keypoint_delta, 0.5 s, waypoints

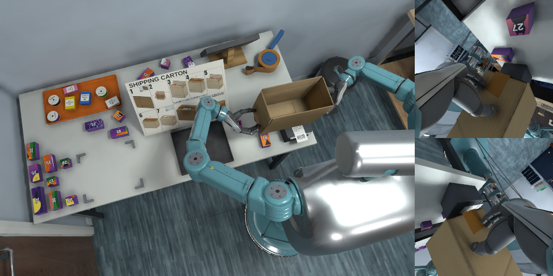R 456 1250 548, -96 1 -28, 25 50 -83, 52, tips 15 13 124, 21 81 125, 3 80 125. L 191 1250 473, 96 1 28, -24 -50 83, 52, tips 15 -13 124, 21 -80 125, 4 -80 125. Base. Camera 2226, -1 96 30, 100 1 0

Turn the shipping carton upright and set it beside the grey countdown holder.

R494499498502500498499496505t501500500i500498500m501501500 L505500502498496503501500496t499502500i500500500m500496502 B499516499
